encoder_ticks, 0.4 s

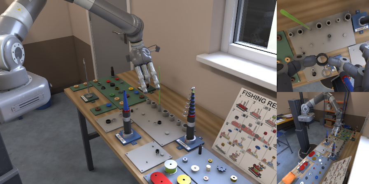R joints -32 59 -61 104 48 56 58, 627 -152 235, 12 -14 -98, -63 -78 4, 24, tips 0 -26 157, 30 98 175, 0 21 160, -30 98 175. Torso joints 895. Base. Camera -266 -850 763, 68 57 -46, 63 -78 -4
1682,2720,1349,3227,2599,2683,2703,24,0,-26,157,30,98,175,0,21,160,-30,98,175,895,0,0,2048

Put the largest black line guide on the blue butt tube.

1592,2588,1266,3427,2576,2636,2631,9,0,-23,156,30,98,175,0,17,158,-30,98,175,893,0,0,2048
